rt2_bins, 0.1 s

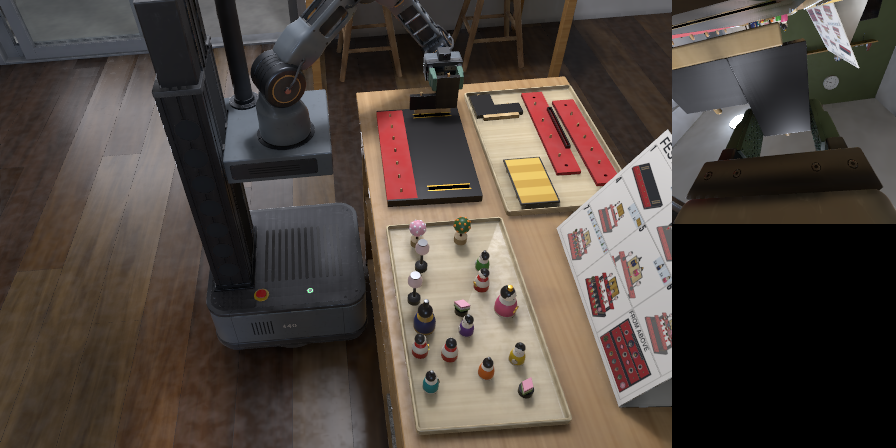R 494 -3 115, -3 -100 0, 100 -3 0, 57. Base. Camera 170 -1308 962, 0 70 -72, 100 -6 -6

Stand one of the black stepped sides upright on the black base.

0 128 128 127 128 128 129 127 128 128 128
